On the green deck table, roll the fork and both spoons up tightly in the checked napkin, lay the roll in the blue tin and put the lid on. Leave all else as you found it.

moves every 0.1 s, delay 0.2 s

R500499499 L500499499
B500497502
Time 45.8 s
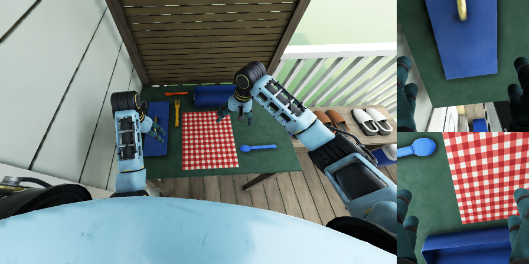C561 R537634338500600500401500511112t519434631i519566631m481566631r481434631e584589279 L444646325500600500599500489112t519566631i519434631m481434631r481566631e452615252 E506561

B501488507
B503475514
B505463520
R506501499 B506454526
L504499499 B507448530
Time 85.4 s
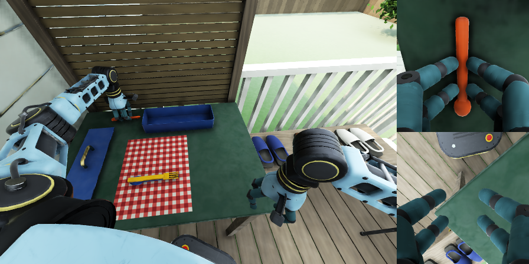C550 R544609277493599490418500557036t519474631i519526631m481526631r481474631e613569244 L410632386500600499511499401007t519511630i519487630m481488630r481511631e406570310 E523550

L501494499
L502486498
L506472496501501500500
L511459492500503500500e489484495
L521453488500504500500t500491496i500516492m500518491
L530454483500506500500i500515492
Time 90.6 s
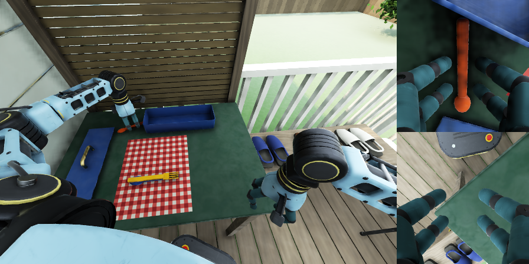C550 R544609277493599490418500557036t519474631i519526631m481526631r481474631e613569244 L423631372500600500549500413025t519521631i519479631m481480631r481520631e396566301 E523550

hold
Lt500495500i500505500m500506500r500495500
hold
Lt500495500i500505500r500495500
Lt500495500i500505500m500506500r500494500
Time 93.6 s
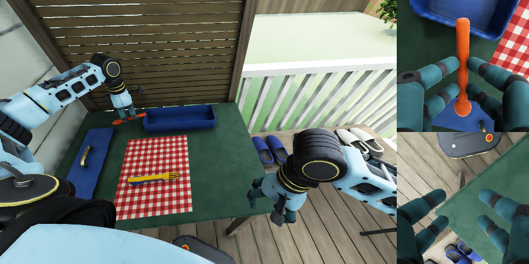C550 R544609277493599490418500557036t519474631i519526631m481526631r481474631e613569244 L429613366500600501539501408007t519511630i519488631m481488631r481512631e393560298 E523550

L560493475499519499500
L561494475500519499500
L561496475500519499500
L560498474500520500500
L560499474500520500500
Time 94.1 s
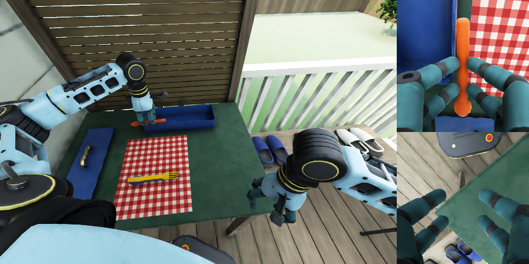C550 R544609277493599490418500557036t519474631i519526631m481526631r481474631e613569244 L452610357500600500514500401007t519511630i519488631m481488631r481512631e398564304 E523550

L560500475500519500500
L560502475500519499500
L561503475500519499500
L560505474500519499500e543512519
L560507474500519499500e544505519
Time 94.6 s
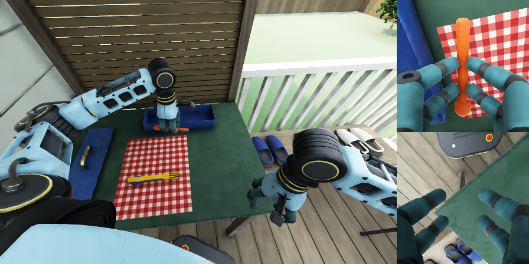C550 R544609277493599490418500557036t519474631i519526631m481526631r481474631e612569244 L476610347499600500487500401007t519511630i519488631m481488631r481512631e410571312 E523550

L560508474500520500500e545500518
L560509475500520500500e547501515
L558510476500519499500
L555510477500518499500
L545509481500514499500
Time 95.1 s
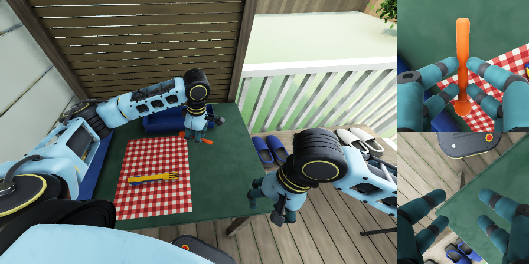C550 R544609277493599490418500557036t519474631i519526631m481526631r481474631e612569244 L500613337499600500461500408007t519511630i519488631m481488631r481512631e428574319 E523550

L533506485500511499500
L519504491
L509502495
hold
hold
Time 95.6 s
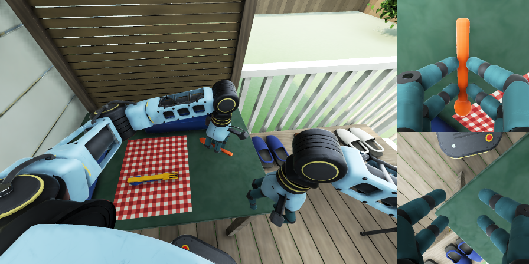C550 R544609277493599490418500557036t519474631i519526631m481526631r481474631e612569244 L516616331500600500445500417007t519511630i519488631m481488631r481512631e442576321 E523550

L500499499
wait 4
L498500500
hold
hold
hold
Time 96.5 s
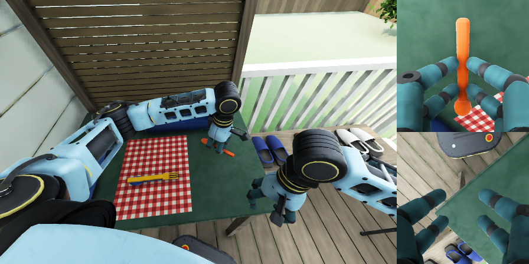C550 R544609277493599490418500557036t519474631i519526631m481526631r481474631e612569244 L518617330500600500443500418007t519511630i519488631m481488631r481512631e443576321 E523550

hold
B500499503
B499498511
Lt500487495i500523488r500477488 B497495523
B496492535
B496490546
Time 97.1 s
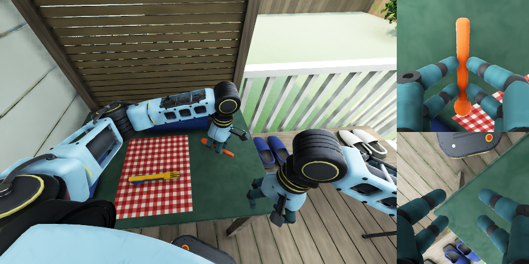C550 R544609277493599490418500557036t519474631i519526631m481526631r481474631e612569243 L518617330500600500444500417007t519511630i519488631m481488631r481512631e443576322 E523550

B495488556
B494486564
B493484569
B493483573
B493483576
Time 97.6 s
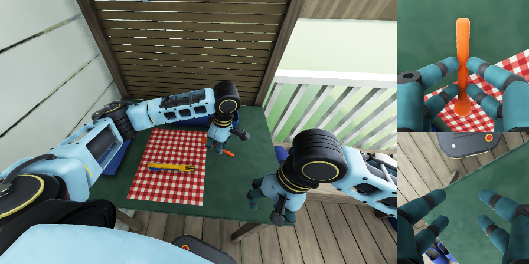C550 R544609277493599490418500557036t519474631i519526631m481526631r481474631e612569244 L518617330500600500443500417007t519512631i519488631m481488631r481512631e443576321 E523550

B493483576
B493483574
B493484570
B494486564
B495488557
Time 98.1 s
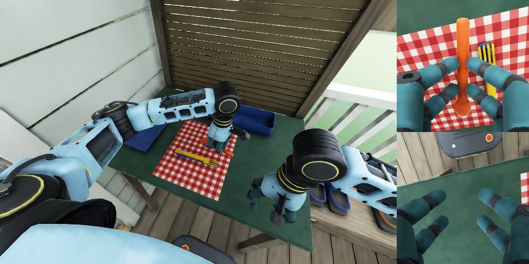C550 R544609277493599490418500557036t519474631i519526631m481526631r481474631e612569244 L518617330500600500443500417007t519512631i519488631m481488631r481512631e443576321 E523550

B496489548
B496492537
B497494526
B499497514
hold
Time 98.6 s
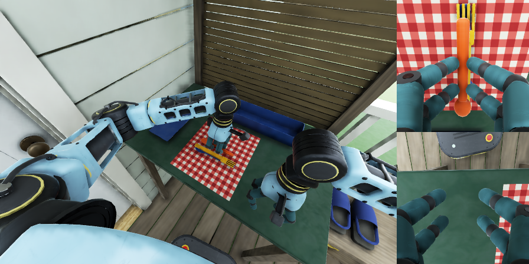C550 R544609277493599490418500557036t519474631i519526631m481526631r481474631e612569243 L518617330500600500443500417007t519512631i519488631m481488631r481512631e443576322 E523550

hold
hold
hold
hold
L499502499
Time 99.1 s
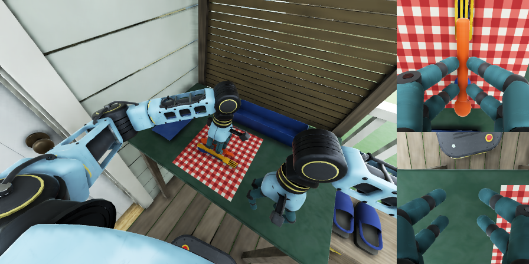C550 R544609277493599490418500557036t519474631i519526631m481526631r481474631e612569244 L518617330500600500443500417007t519512631i519488631m481488631r481512631e443576321 E523550

L499506500
L499512500
L499517500
L499520500
L499519499
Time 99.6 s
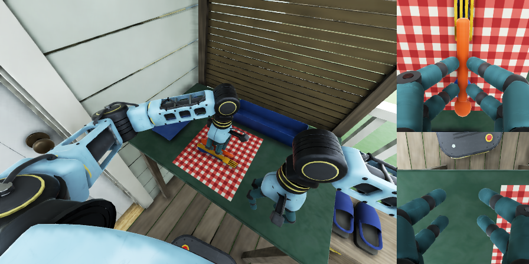C550 R544609277493599490418500557036t519474631i519526631m481526631r481474631e612569244 L518619331500600500444500417007t519512631i519488631m481488631r481512631e443577321 E523550

L499516499
L499511499t500490495i500518491m500518491r500482491
Lt500496499i500506498m500506498r500494498
Lt500501500i500499500m500499500r500501500
Lt500503500i500497500m500497500r500503500
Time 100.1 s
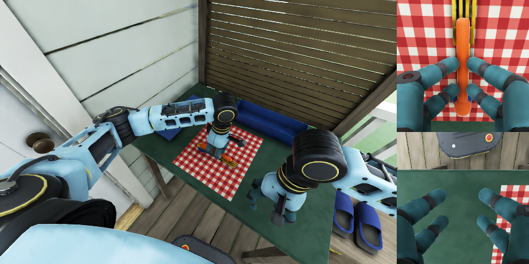C550 R544609277493599490418500557036t519474631i519526631m481526631r481474631e612569244 L517626331500600500444500417007t519512630i519488631m481488631r481512631e442579320 E523550

Lt500505500i500495500m500495500r500505500
Lt500508500i500493500m500492500r500508500
Lt500506500m500494500r500506500
Li500496500
Lt500501500
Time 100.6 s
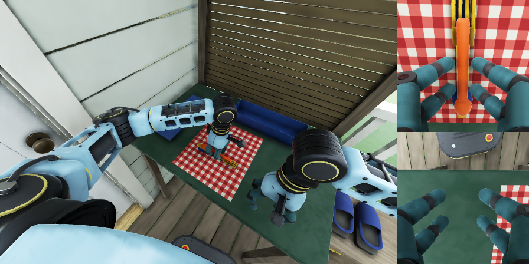C550 R544609277493599490418500557036t519474631i519526631m481526631r481474631e612569244 L517626331500600500444500417020t519519631i519482631m481482631r481518631e442579320 E523550

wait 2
R496502501500501500500 L499495499
R490505504500503500500 L499489499
R482510509500505500500 L497480499500502500500
R474515513500507500500 L494474497499505500500t500505500i500495500m500495500r500505500
R467519516500509500500 L486475494499513500500
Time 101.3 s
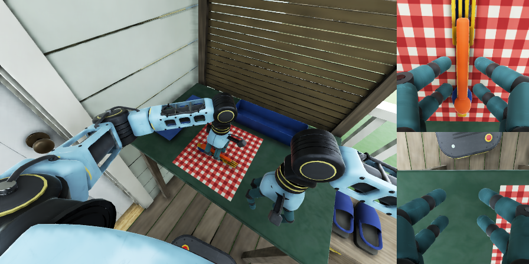C549 R543610277493599490418500557036t519474631i519526631m481526631r481474631e611569245 L517625331500600500444500417025t519521631i519479631m481479631r481521631e442579320 E523550

R463521518501510500500 L478479491498521500500m500495500r500505500
R461521519501511500500 L471486489497529500500t500502500
R460522519501511500500 L466491487497533501500
R462521518501511500500 L464495486496536501500
R464520517501511500500 L463498485496537500500
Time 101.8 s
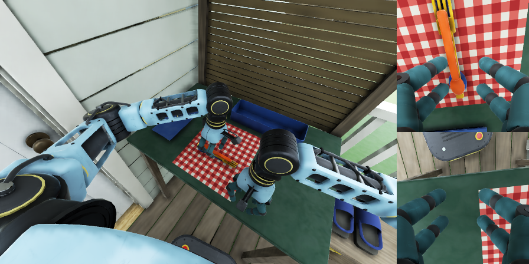C550 R531617284492599490425500567036t519474631i519526631m481526631r481474631e602574255 L511617328500600499429499430035t519525631i519475631m481474631r481526631e437576320 E523550

R471516514501509501500 L463501485496537500500
R479512510501506501500 L463505485496537499500
R488507506 L463511485495537499500
R494503502501502500500 L463516485495537499500
R498501500 L465520485495536499500
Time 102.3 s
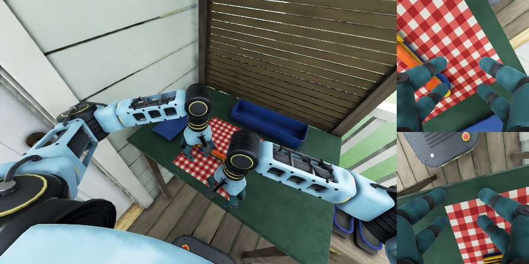C550 R519624290491599491434501576036t519474631i519526631m481526631r481474631e591578262 L499616324499600495405497468035t519526631i519474631m481474631r481526631e423574317 E523550

L466521486496534499500
L473517488497528499500
L479513491497521499500
hold
L494504496499506500500
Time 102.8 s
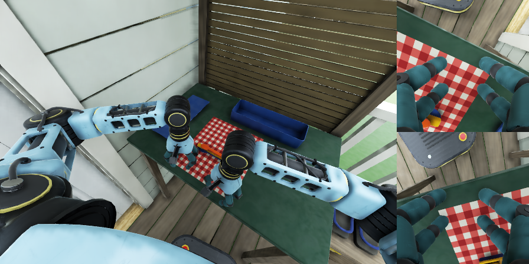C550 R516625292491599492436500577036t519474631i519526631m481526631r481474631e590579263 L483623318497599489402499521035t519526631i519474631m481474631r481526631e410572311 E523550

L498501498
hold
hold
hold
hold
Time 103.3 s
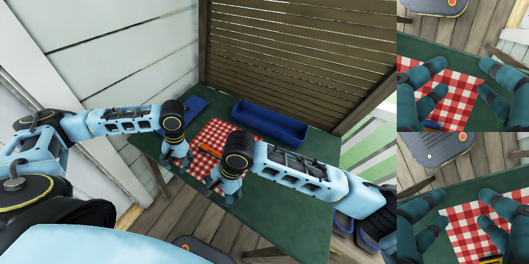C550 R516625292491599492436500577036t519474631i519526631m481526631r481474631e590579263 L480625317496599488405500531035t519526631i519474631m481474631r481526631e407572309 E523550

hold
L502499499
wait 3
R501505499 L502504499
R502510499 L504509499e503501502
R502513499 L504513499
R502514499 L504514499
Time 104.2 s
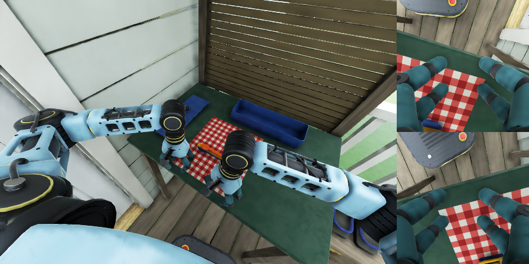C550 R516626292491599492436500577036t519474631i519526631m481526631r481474631e590579263 L480626317496599488405500531035t519526631i519474631m481474631r481526631e407572310 E523550

R501514499 L502513499
R501512499 L501512499
R501508499 L500508499
hold
hold
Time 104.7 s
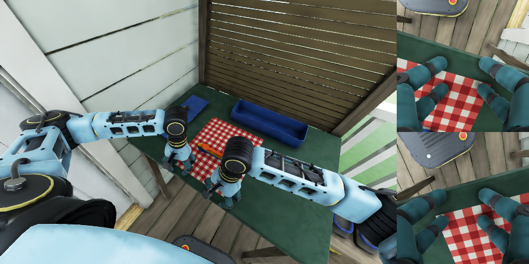C550 R517631292491599492436500577036t519474631i519526631m481526631r481474631e590581262 L482631317496599488405500531035t519526631i519474631m481474631r481526631e409573310 E523550

hold
R499502500t500502500i500495499m500496499r500504499 L502502499t500498499i500504499m500504499r500496499
R499502501t500508498i500487496m500487497r500512497 L503502499t500492498i500513497m500512497r500488497
R498502502t500514496i500478492m500478493r500522493 L504502499t500486496i500522493m500522493r500478493
R498502502t500515495i500478491m500476491r500523492 L503501498t500486496i500522492m500523492r500477492
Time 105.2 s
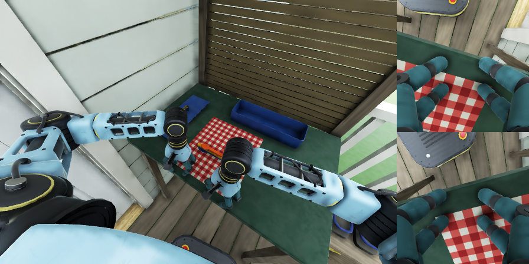C549 R517632292491599493436500577033t519475631i519524631m481525631r481475631e590581262 L482632317496599488405500531033t519525630i519476631m481475631r481526631e409574310 E523550

R498501502t500516494i500477490m500475489r500523490 L503500498t500484494i500522489m500525489r500477490
R498499501t500511497i500485495m500485494r500515494 L503499497t500489497i500514494m500516494r500485494
R498499501t500494505i500513508m500510505r500490505 L504499497t500490497i500511495m500514494r500486494
R498499501t500496503i500507505m500501502r500499502 L504499498t500505505i500489508m500492506r500508506
R498499502t500497503i500511506m500509504r500491504 L504499498t500506504i500490506m500493505r500507505
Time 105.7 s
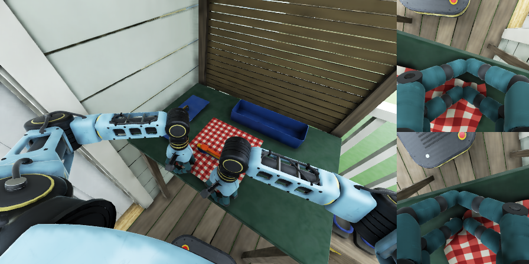C550 R516632293491599492436500577000t519490627i519502624m481508626r481492626e589581262 L483632316496599488405500531000t519509626i519498624m481494625r481506625e410574310 E523550

R498500502t500502500i500497500m500497500r500503500 L504499498t500500501i500500502m500503501r500498501
R498500502t500509496i500487494m500488495r500512495 Lt500501501i500497502m500497502r500503502
R498501502t500511495i500482492m500484493r500517493 L503500498t500494498i500508497m500507497r500493497
R498500502t500514493i500479488m500479489r500521489 L503500498t500489496i500515493m500514493r500485493
Rt500513494i500480488m500477487r500523487 L504500498t500482491i500525485m500524486r500476486
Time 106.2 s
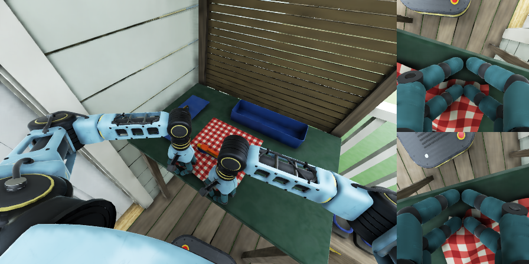C550 R515632294491599492436500577000t519491628i519504627m481508628r481492628e588581263 L484632316496599488405500531003t519511630i519492629m481493629r481508629e411575311 E523550

R499500500t500514494i500480488r500524487 Lm500523486r500477486
Rt500514493m500477486r500524486 Lt500501502i500497503m500498503r500502503
Ri500480487m500476486 Lt500501503i500497504m500498503
Rt500514493i500479487r500524486 Lm500499503r500501503
Lt500497501i500502502m500502502r500498502
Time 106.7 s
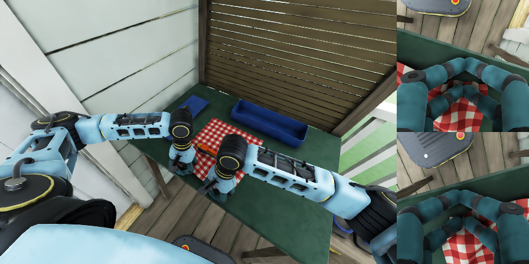C550 R515632295491599492436500577000t519492628i519502627m481507628r481492628e587581263 L485632316496599488405500531000t519508630i519495629m481494629r481506629e412575311 E523550

Lt500495500i500504500m500503501r500497501
Rr500525485 Lt500494500i500505500m500504501r500496501
Ri500479486 Lt500493499i500506499m500506500r500495500
Rm500475485 Lt500493499i500506499r500494500
Lt500489495i500515493m500514494r500486494
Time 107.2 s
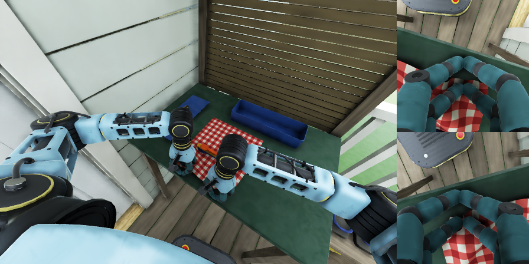C549 R515632295491599493436500577000t519492628i519502627m481507629r481492629e587581264 L485632316496599489405500531000t519507633i519494632m481494632r481506632e412575312 E523550

Lt500481490i500527484m500525485r500474485
Lt500475485i500536475m500534476r500466476
Lt500476485m500534476
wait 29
L499501499
L499499499t500484490i500527482m500525483r500475483
L499496499t500503497i500505494m500503495r500497495
L499492499t500519499i500484498m500483499r500517499
L499490499t500520499i500479499m500479499r500520499
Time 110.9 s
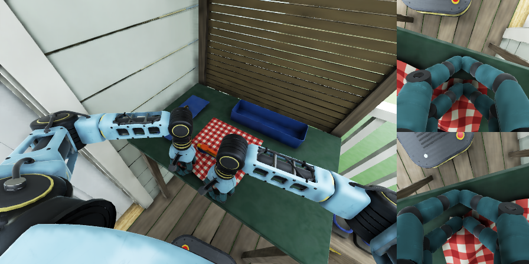C549 R514632295491599493436500577000t519492628i519502627m481507629r481492629e587581264 L485631316496599488405500531000t519504632i519494633m481495632r481505632e412575311 E523550

L498490499t500517501
L497491499r500511500
L497492499
L497493500
L497494500
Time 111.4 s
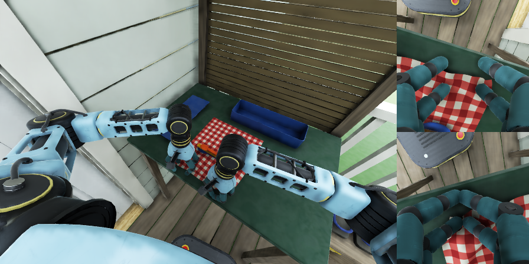C550 R515632295491599492436500577000t519492628i519502627m481507629r481492629e587581264 L484628316496599488405500531034t519525631i519475631m481475631r481525631e411574311 E523550

L497494500
L497495500
L497495500
hold
hold
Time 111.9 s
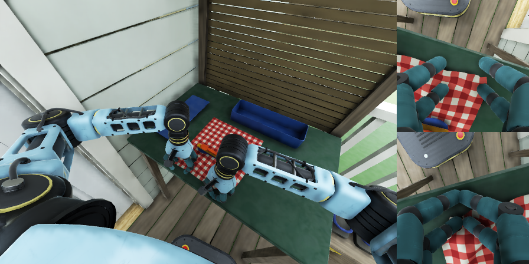C550 R515632295491599492436500577000t519492628i519502627m481507629r481492629e587581264 L483626316496599488405500531036t519526631i519474631m481474631r481526631e410573311 E523550

hold
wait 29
L504504499500494500500t500505500i500495500m500495500r500505500
L507509500500488500500
L508514501500485500500i500496500
L507516501500487500500t500502500
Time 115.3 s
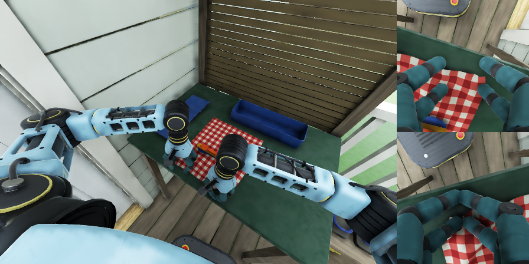C550 R515632295491599493436500577000t519492628i519502627m481507629r481492629e587581264 L483625317496599488405500530037t519526631i519473631m481474631r481527631e410572311 E523550

L504515500500491500500
L502513499
L501508499
hold
hold
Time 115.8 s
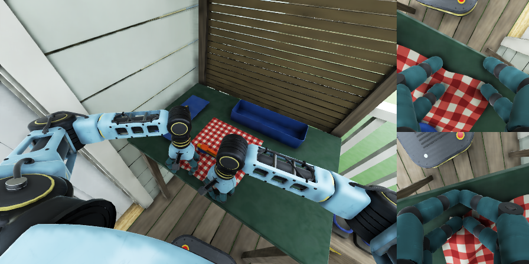C550 R515632295491599493436500577000t519492628i519502627m481507629r481492629e587581264 L485632317498599487401500515045t519531631i519469631m481470631r481531631e411575311 E523550

hold
Lm500499501
L500502500r500500501
Lt500499500i500501500m500500501
L501503499500500500500t500495499i500507499m500506499r500493499
L502503499t500490498i500515497m500515497r500485497
L503503499t500483496i500525493m500525493r500475493
L504503499t500483495i500525491m500526491r500474492
